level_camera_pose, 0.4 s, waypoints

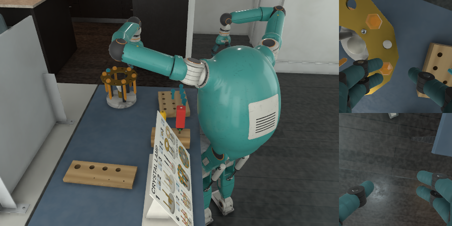R 333 717 1541, 0 100 0, -99 0 -16, 58, tips 0 -38 145, 12 37 147, -12 36 147. L -180 697 1382, -1 100 0, 98 1 20, 33, tips 0 26 145, 12 -25 147, -12 -24 147. Base. Camera 933, 1 60 80, 100 -2 0
R583679635500600500401500484058t500500500i500500500m500500500 L455674595499600500598501520033t500500500i500500500m500500500 B500500500

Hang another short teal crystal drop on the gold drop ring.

L490681588500600500598500520034m500499500
